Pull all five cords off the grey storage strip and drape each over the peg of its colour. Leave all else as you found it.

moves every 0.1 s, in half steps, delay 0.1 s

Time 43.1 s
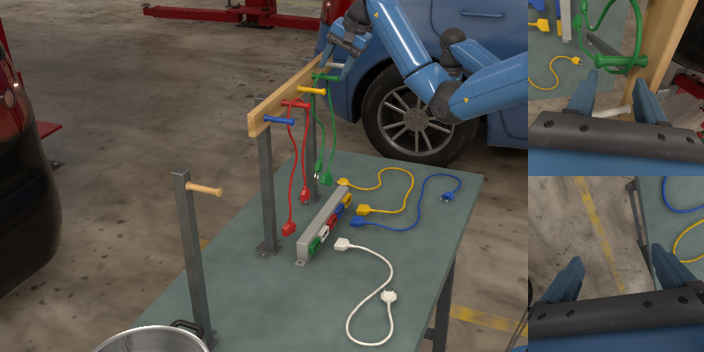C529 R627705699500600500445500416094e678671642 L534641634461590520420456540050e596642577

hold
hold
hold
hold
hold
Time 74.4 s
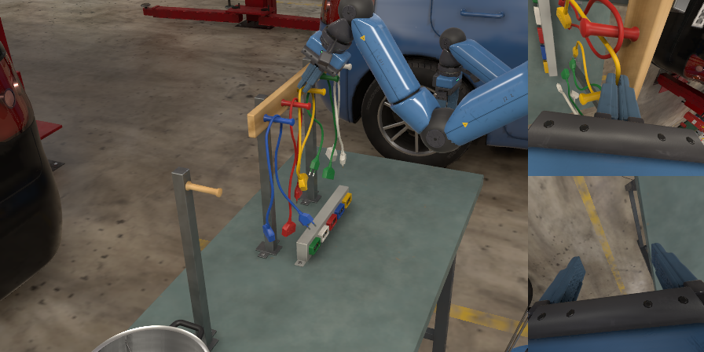C529 R627705699500600500445500416094e678671642 L514639601452584524424447538005e587649558

hold
hold
hold
hold
L502500498500500500526
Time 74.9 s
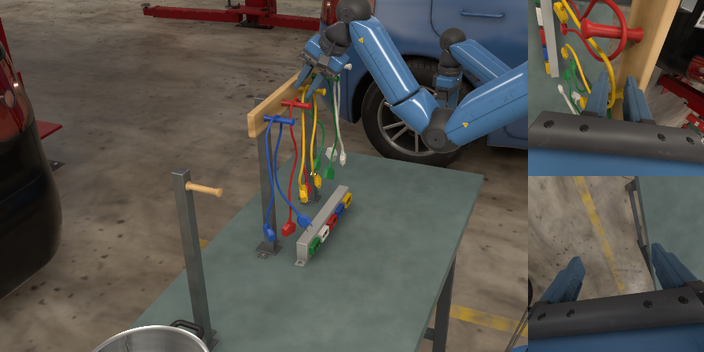C529 R627705699500600500445500416094e678671642 L514640602452585524424447538024e587649558

L511506495
L517510492
L511506495
hold
hold
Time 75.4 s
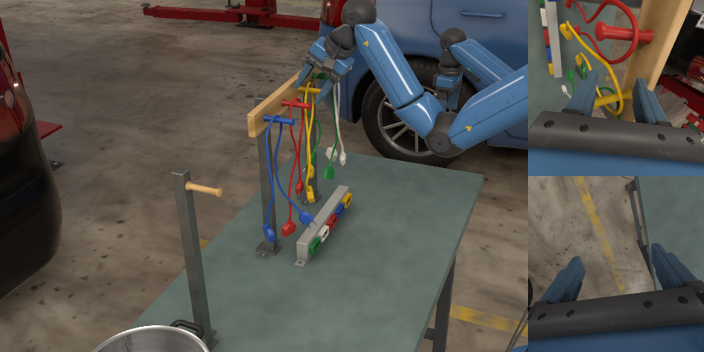C529 R627705699500600500445500416094e678671642 L517642601452585524424447538050e589651557

hold
hold
hold
hold
hold
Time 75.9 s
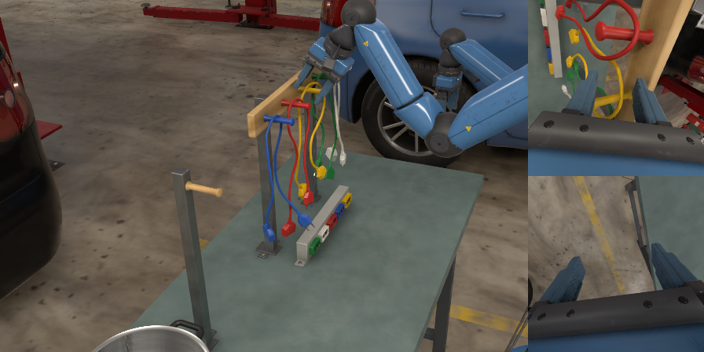C529 R627705699500600500445500416094e678671642 L517641601452585524424447538050e589651557

hold
hold
hold
hold
hold
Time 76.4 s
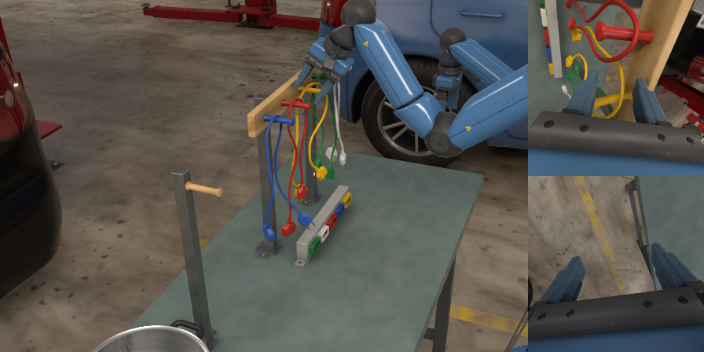C529 R627705699500600500445500416094e678671642 L517642601452585524424447538050e589651557

L509484495505500509500
L519468490510500517500
L545468477513500522500
L569478466513500522500
L582500460512500518500
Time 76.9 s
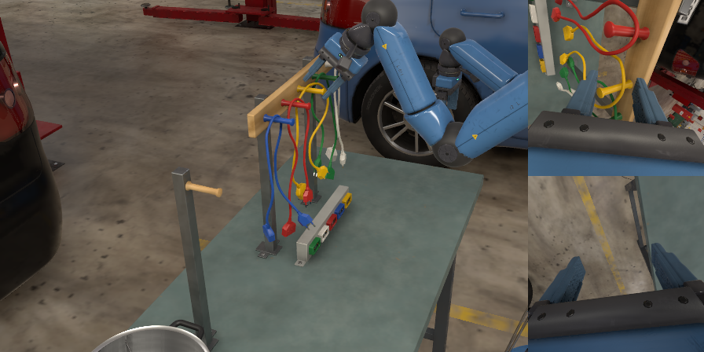C529 R627705699500600500445500416094e677671642 L526636596440574531433433533050e597659553

L584524458507500511500
L573554463502500502500
L560578471497500496500
L549590476493500491500
L541590479491500491500
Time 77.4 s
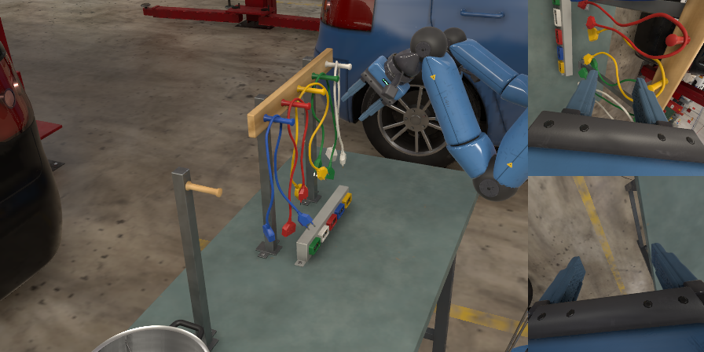C529 R627705699500600500445500416094e678671642 L545651587439573532435431532050e618674541

L532576482493500491500
L526556487495500493500
L515528494
L504508499
hold
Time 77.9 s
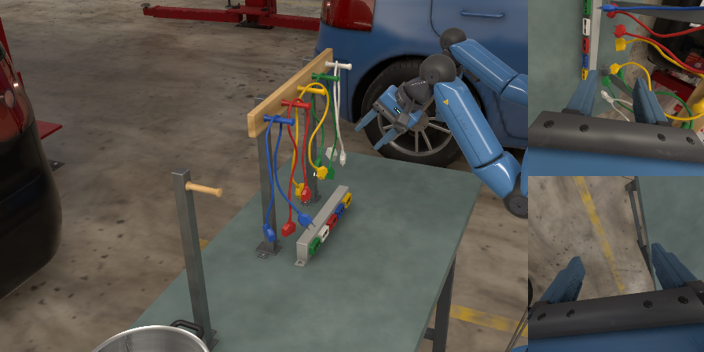C529 R627705699500600500445500416094e678671642 L550664584442576529432436535050e627678534

hold
hold
hold
hold
hold
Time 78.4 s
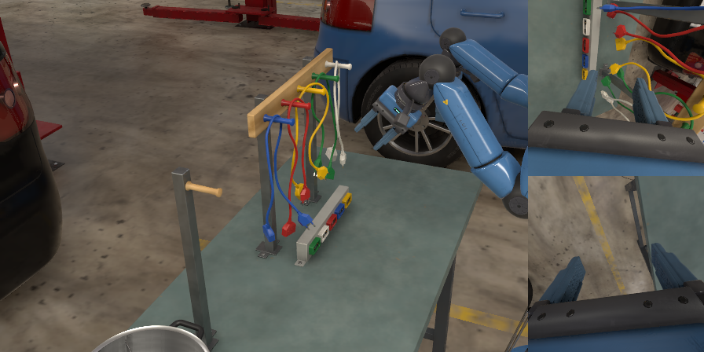C529 R627705699500600500445500416094e678671642 L550664584442577529432436535050e627678534

hold
hold
hold
hold
hold
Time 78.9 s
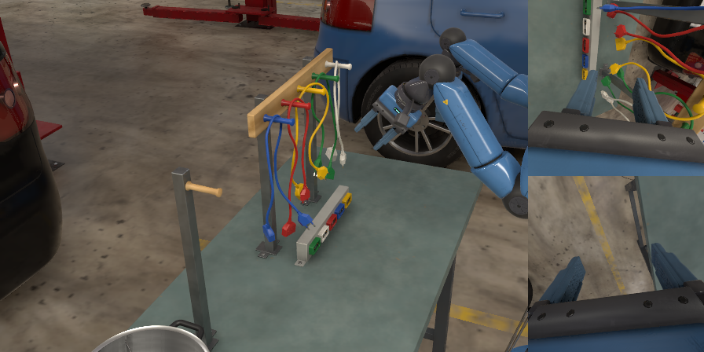C529 R627705699500600500445500416094e678671642 L550664584442577529432436535050e627678534

done
